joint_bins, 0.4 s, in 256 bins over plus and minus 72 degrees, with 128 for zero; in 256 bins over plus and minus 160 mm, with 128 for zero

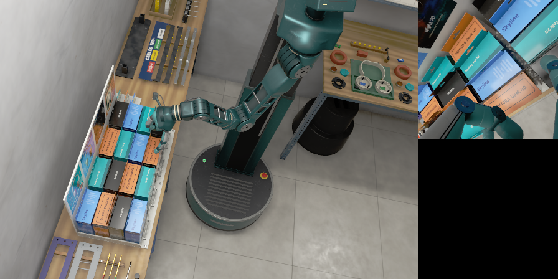R joints 55 17 117 -19 -64 -166, 330 -460 246, 14 -51 -85, -24 81 -53, 112, tips 0 28 102, 71 41 153, -71 41 153. Torso joints 796. Base. Camera 1132 -266 1594, -53 3 -85, -20 97 15

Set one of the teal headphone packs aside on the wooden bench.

127 128 127 127 128 129 193 128 128 127 128 128 128 128 128 128 128 128 128 109
